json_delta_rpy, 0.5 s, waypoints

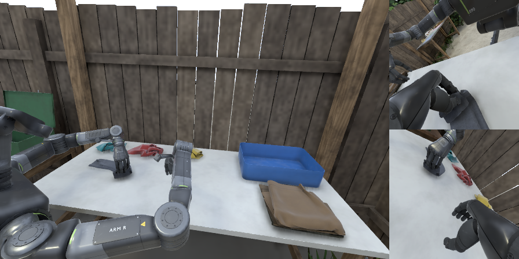R 594 -217 113, 0 0 -100, 51 86 0, 58, tips 15 10 124, 21 83 125, 4 83 125, -13 83 122, -28 86 109. L 530 100 57, -5 -7 -100, 52 85 -8, 1, tips 15 -36 125, 21 -52 126, 6 -51 126, -13 -47 122, -28 -49 110. Base. Camera 18 -696 641, 80 49 -35, 53 -84 4

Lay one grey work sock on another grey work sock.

{"right": {"position": {"x": 0.0, "y": 0.2, "z": 0.0}, "grip": 0.61, "thumb": {"thumb_x": 0.2, "thumb_y": -0.2, "thumb_z": 0.0}, "index": {"index_x": 0.0, "index_y": 0.1, "index_z": 0.0}, "middle": {"middle_x": 0.0, "middle_y": -0.4, "middle_z": -0.3}, "ring": {"ring_x": 0.2, "ring_y": -0.7, "ring_z": -0.1}, "little": {"little_x": 0.1, "little_y": 0.1, "little_z": 0.0}}, "left": {"position": {"x": 19.2, "y": 31.1, "z": -2.2}, "rotation": {"roll": -14.8, "pitch": 9.0, "yaw": -1.1}, "grip": 0.00, "thumb": {"thumb_x": 4.3, "thumb_y": -38.2, "thumb_z": -19.3}, "index": {"index_x": -3.0, "index_y": 23.5, "index_z": -11.5}, "middle": {"middle_x": -0.6, "middle_y": 11.2, "middle_z": -6.1}, "ring": {"ring_x": 0.0, "ring_y": 0.2, "ring_z": -0.1}, "little": {"little_x": 0.1, "little_y": 0.0, "little_z": 0.0}}, "base": {"forward": 0.1, "left": 0.1, "turn_left": 0.0}}
